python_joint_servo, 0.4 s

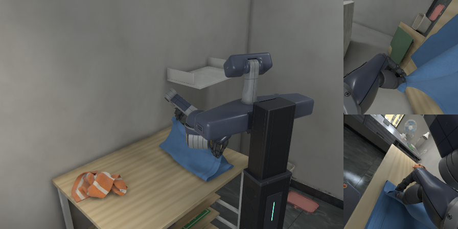R joints 55 32 -81 126 79 -88 -43, 251 -3 914, -6 27 -96, -23 93 27, 0, tips 16 38 125, 22 51 126, 9 52 125, -13 47 122, -27 49 109. L joints -37 76 61 63 -26 -88 -97, 659 37 981, 38 12 -92, -24 97 3, 0, tips 14 -40 125, 22 -52 126, 3 -49 126, -12 -47 122, -27 -49 109. Torso joints 538. Base. Camera -875 757 1735, 84 -37 -39, -41 -91 -3
right.servo_j([0.955, 0.552, -1.409, 2.191, 1.384, -1.530, -0.751])
right.gripper.move(0.000)
right.move_thumb(0.016, 0.038, 0.125)
right.move_index(0.022, 0.051, 0.126)
right.move_middle(0.009, 0.052, 0.125)
right.move_ring(-0.013, 0.047, 0.122)
right.move_little(-0.027, 0.049, 0.109)
left.servo_j([-0.644, 1.333, 1.056, 1.096, -0.459, -1.544, -1.685])
left.gripper.move(0.000)
left.move_thumb(0.014, -0.040, 0.125)
left.move_index(0.022, -0.052, 0.126)
left.move_middle(0.003, -0.049, 0.126)
left.move_ring(-0.012, -0.047, 0.122)
left.move_little(-0.027, -0.049, 0.109)
torso.move(0.538)
base.move(0.000, 0.000, 0.000)

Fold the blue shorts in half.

right.servo_j([1.210, 0.487, -1.541, 2.132, 1.424, -1.584, -0.959])
right.move_thumb(0.021, 0.080, 0.100)
right.move_index(0.018, 0.025, 0.113)
right.move_middle(0.005, 0.040, 0.118)
right.move_ring(-0.013, 0.047, 0.121)
right.move_little(-0.028, 0.049, 0.109)
left.servo_j([-0.692, 1.281, 1.075, 0.990, -0.458, -1.369, -1.636])
left.move_thumb(0.021, -0.082, 0.100)
left.move_index(0.018, -0.025, 0.112)
left.move_middle(0.005, -0.038, 0.119)
